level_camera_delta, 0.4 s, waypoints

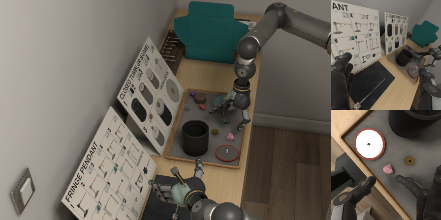R 224 1165 1322, -12 98 -13, -68 1 73, 38, tips 0 -29 145, 23 99 132, 0 27 147, -23 99 132. L 3 1006 915, -29 36 88, 86 -30 41, 126, tips 0 76 145, 23 -74 147, 0 -74 147, -23 -74 147. Base. Camera 1249, -2 64 77, 100 3 0

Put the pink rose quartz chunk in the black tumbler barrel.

R491563499501500500499t500500500i500505495m500499500r500505495 L500500500500500500500 B500500500
